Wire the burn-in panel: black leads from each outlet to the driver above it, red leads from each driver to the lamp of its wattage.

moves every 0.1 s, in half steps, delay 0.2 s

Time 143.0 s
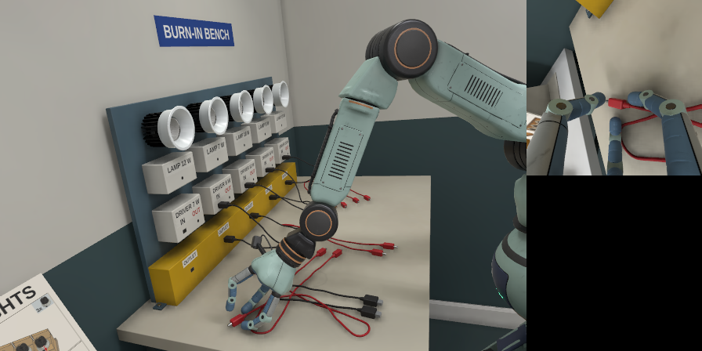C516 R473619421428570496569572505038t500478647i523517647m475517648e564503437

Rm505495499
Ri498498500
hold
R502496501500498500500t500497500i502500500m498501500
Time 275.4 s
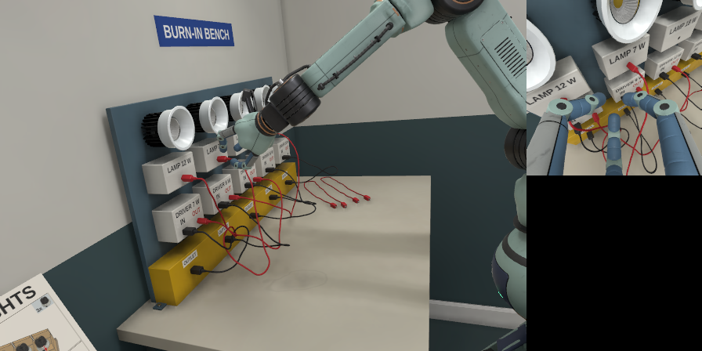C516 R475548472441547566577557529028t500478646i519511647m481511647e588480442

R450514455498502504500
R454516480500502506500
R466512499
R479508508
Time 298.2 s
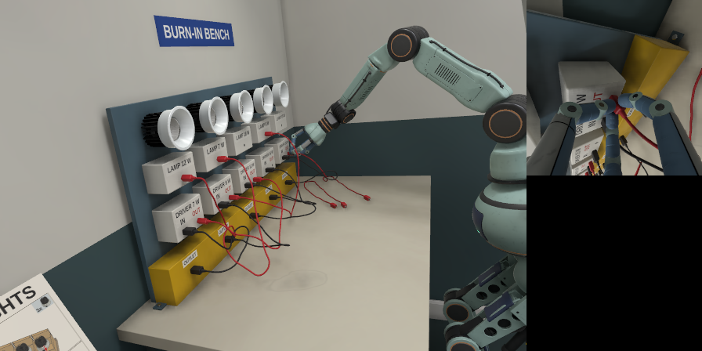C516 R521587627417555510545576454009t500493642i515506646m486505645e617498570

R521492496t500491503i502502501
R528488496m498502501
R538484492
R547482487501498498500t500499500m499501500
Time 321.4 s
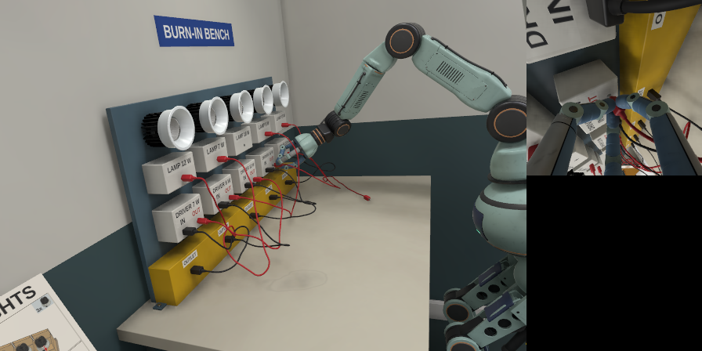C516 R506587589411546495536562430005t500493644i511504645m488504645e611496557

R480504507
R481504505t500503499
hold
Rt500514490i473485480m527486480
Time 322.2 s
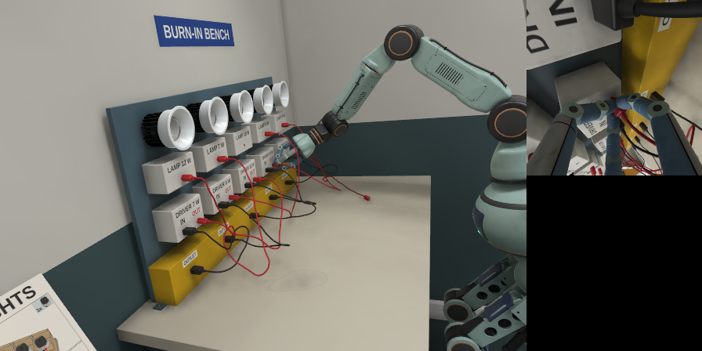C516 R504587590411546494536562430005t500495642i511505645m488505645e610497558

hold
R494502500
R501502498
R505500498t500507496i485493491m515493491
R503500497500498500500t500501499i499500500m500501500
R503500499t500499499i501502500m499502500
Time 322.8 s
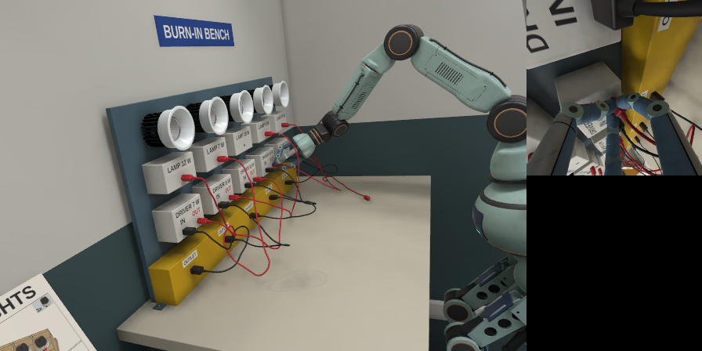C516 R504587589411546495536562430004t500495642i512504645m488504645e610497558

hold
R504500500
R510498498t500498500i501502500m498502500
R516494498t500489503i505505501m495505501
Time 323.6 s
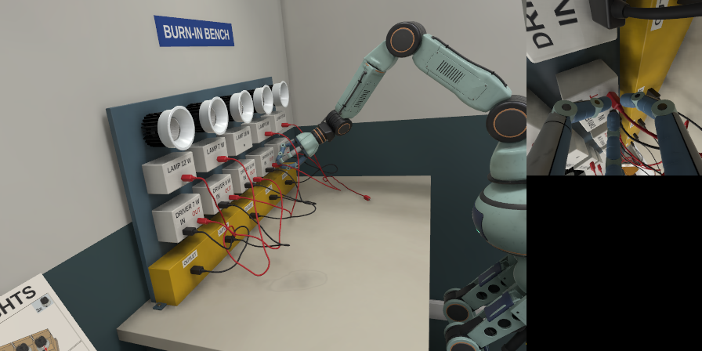C516 R508586589411546494537562431021t500485644i517510646m482509646e612495557

R566474482502498496500
R580476480512486497500
R594482483528468496500
R593492490538454499500m499500500
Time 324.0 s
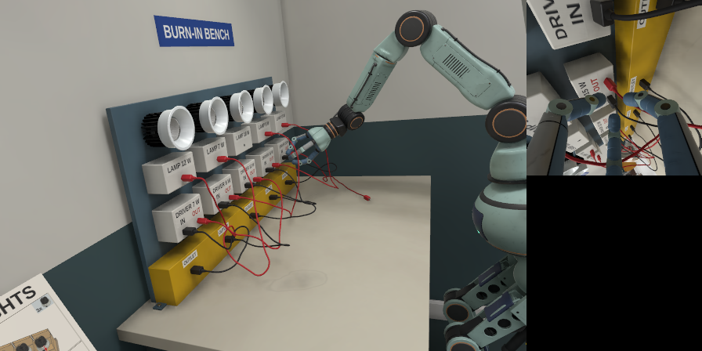C516 R520582586412546494537562431028t500478646i519511646m481511646e620487554

R582500496541444500500
R569510501539440501500
R559514503538440503500
R554516506535438504500
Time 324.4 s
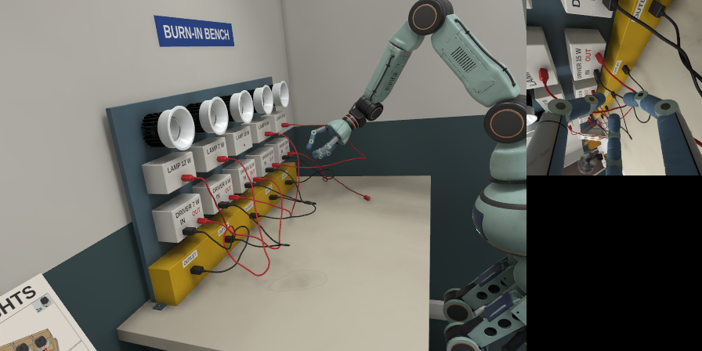C516 R539579583416550480554576463029t500478646i519511646m481511646e629481554

R550518506533436503500
R544520508531436504500
R542522509528434505500
R540524508526432505500
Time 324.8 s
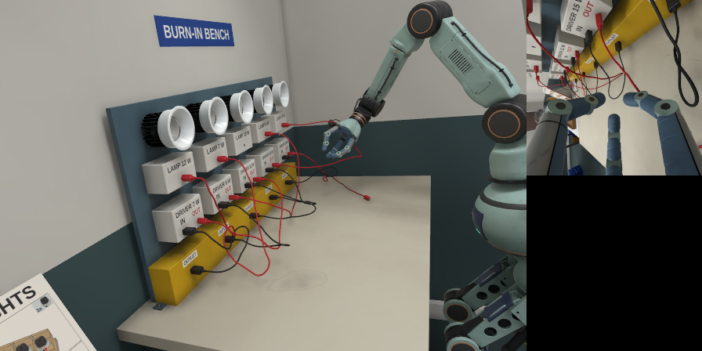C516 R552583583429556458558581511029t500478646i519511646m480511646e630484560

R538524507524432504500
R536526507521432502500
R533530505517432501500
R532536507515432500500
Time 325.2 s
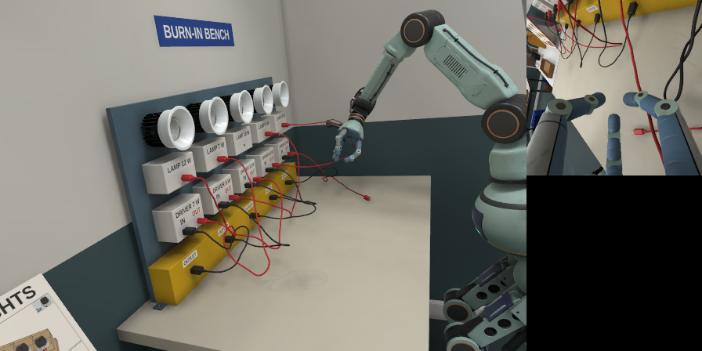C516 R561587584449563442542577548029t500478646i519511646m480511646e627489567

R532540507512432498500
R531546504506434496500
R527552503503440493500
R523556503499454491500
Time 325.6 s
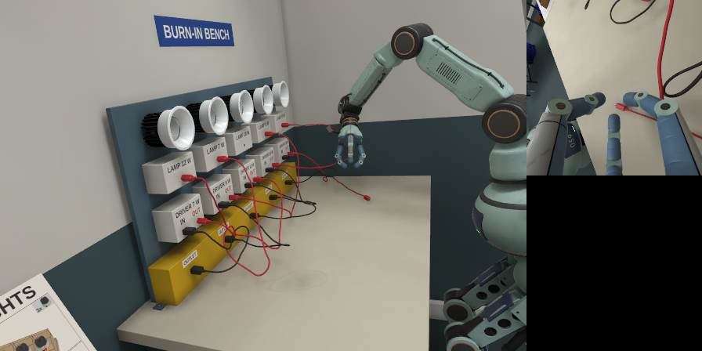C516 R571595585486571431505570571029t500478646i519511646m480511646e621498573

R516556503497472492500
R508546501496486494500
R504532500
R502520501499500497500
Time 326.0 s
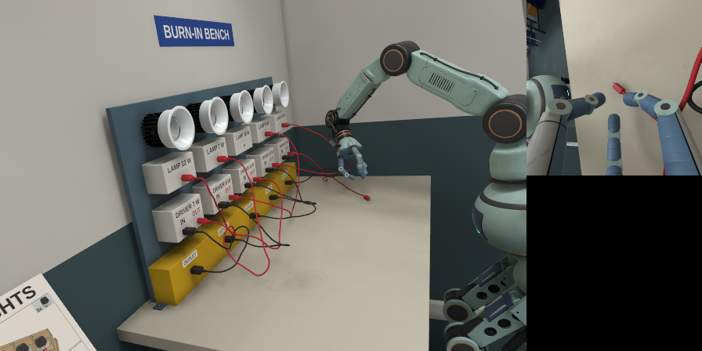C516 R577607586514571431484571569029t500478646i519511646m480511646e613510577

R500508500
R500502500500500500500
hold
hold
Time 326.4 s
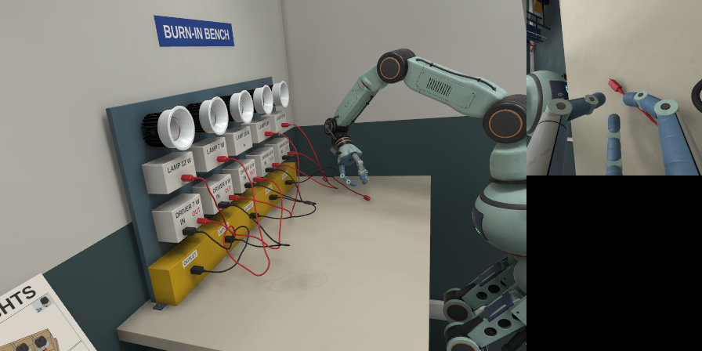C516 R577612586517569430484572567029t500478646i519511646m480511646e611515578

hold
hold
hold
hold
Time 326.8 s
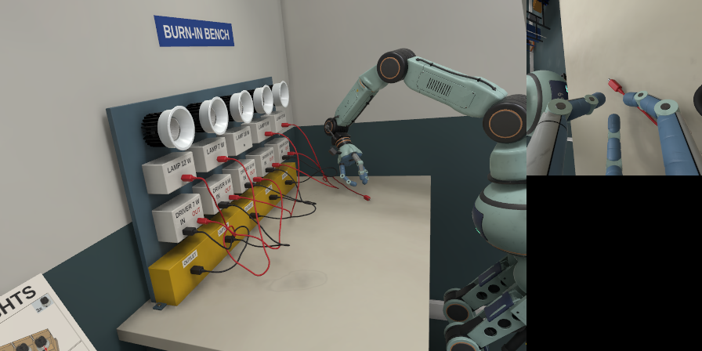C516 R577612586517569430484572567029t500478646i519511646m480511646e611514578

R502506479
R506514459
R510516452
R511518455500502500500
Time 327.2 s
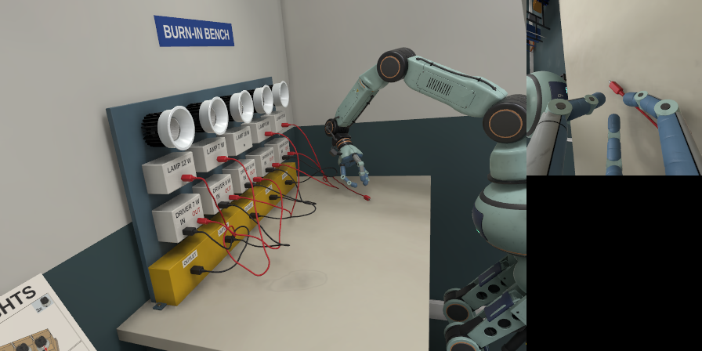C516 R578613583517569430483572567029t500478646i519511646m480511646e611514578

R505524467
R503528484
R500526494
R501520498
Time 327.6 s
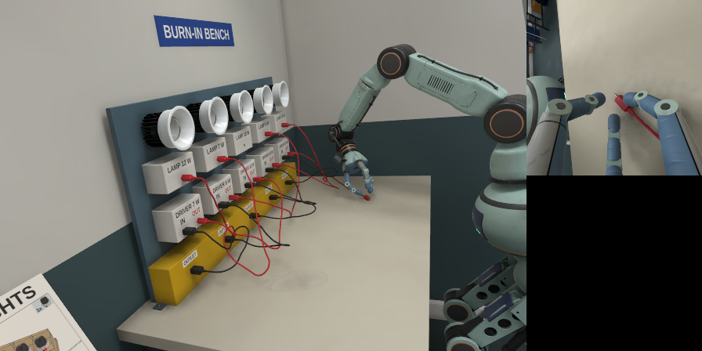C516 R579618575517569430484572568029t500478646i519511646m480511646e610511574

R500514500
R499508502t500504500i496498500m504498500
R499506502
R500506500t500504500i496498500m504499500
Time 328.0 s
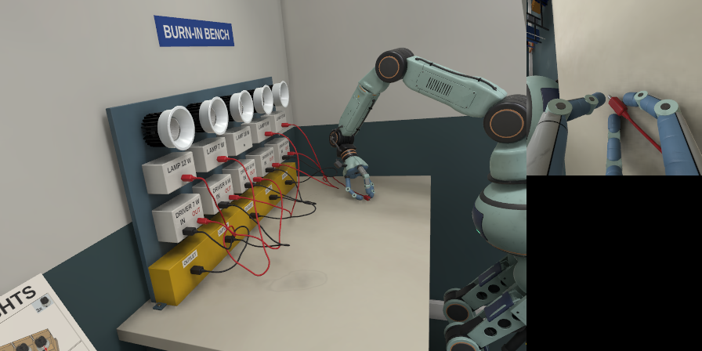C516 R579621574517569430484572567029t500478646i519511646m480511646e609514575

R500508500t500504500i496498500m504499500
R500508500t500504501m504499501
R501508498t500504500i497500501
R501510498t500505500i501503501m500503501
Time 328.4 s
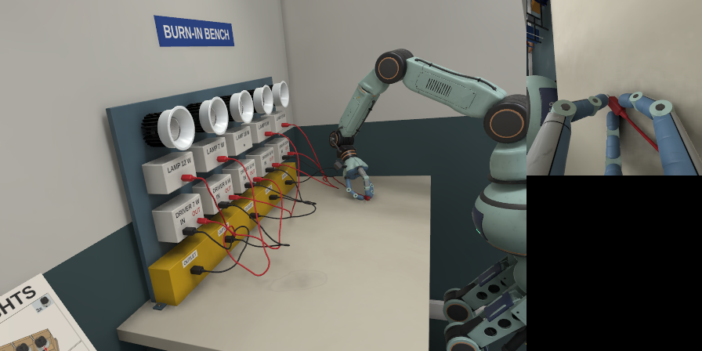C516 R579622575517569430484572568016t500483646i514506646m485506646e608514576

R501512498t500502499i498502500m503502500
R501512498t500511494i487497493m514497493
Rt500519488i477491485m524492485
Rt500524485i472489481m528490480
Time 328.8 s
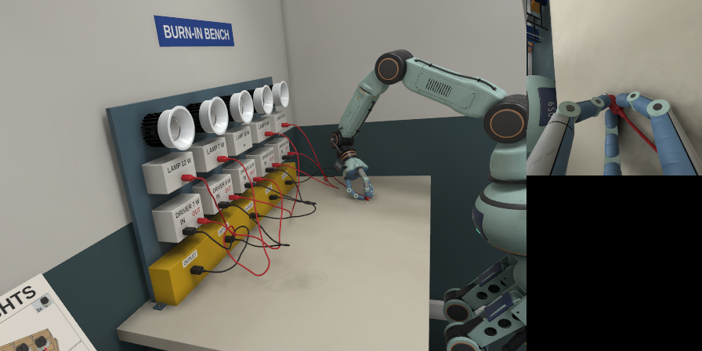C516 R579623575516569430484572568012t500485647i514503645m486503645e608515576

hold
hold
R500502500t500522487
R501492498
R500474500
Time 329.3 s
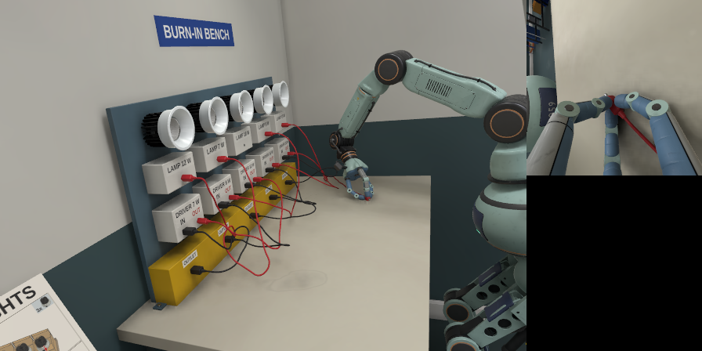C516 R579623574517569429484573567008t500488645i512502644m488502644e608516576

R500456500t500515491i472489480m528489480
R500444500
R500444500t500513492i471488479m528488479
R500464500
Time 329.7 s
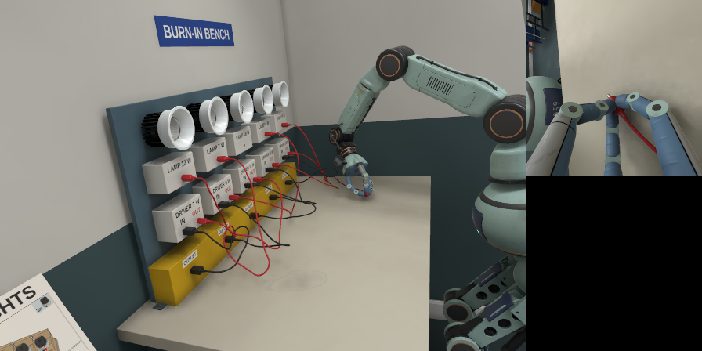C516 R579618574516569430484572568005t500494643i512504645m488503645e610511574

hold
hold
R500500500i471489478m529488478
hold
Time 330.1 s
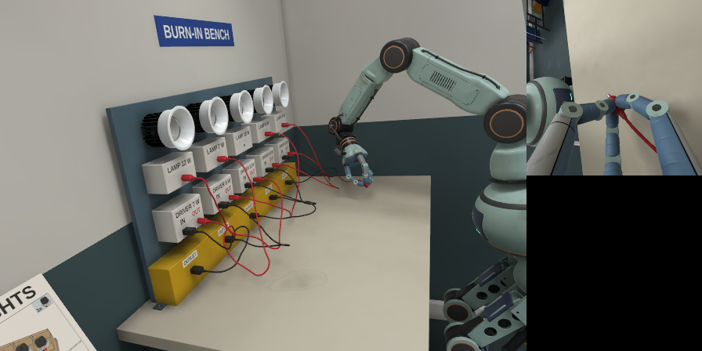C516 R579610574516570430484572568005t500493643i512504645m488503645e612506572

R496494498t500512493i470489478m530489478
R486476492502502505500
R472458484505510509500
R457446473506530511500
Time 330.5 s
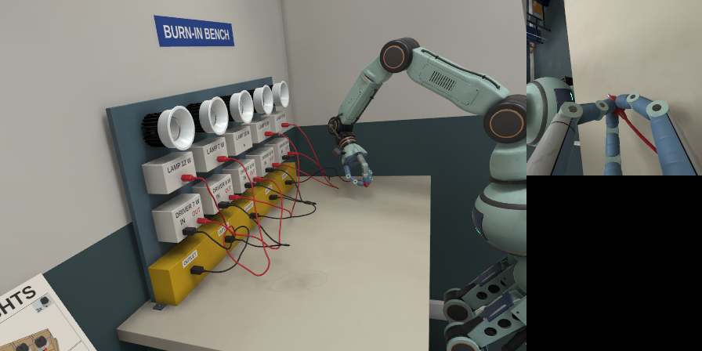C516 R579609574517569430484572568005t500494643i512504645m488503645e612506572

R445440466503548512500
R438440463500562511500
R435444464496570509500i469490477m531490477
R433446463491574507500t500511494
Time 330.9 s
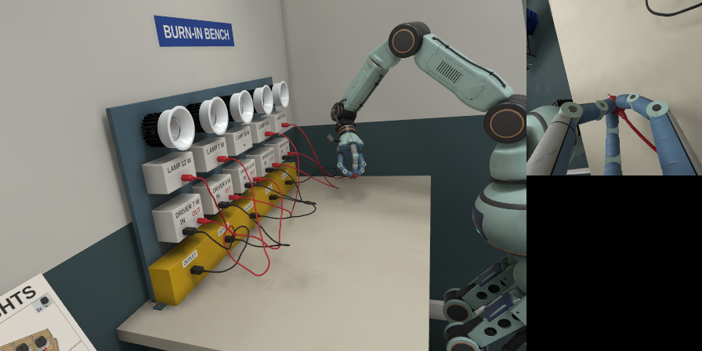C516 R569599569497573432493568573005t500493643i512504645m488504645e617495565

R435448464485572505500
R433450463482572501500
R431452462480572500500
R430452460476570501500t500510494
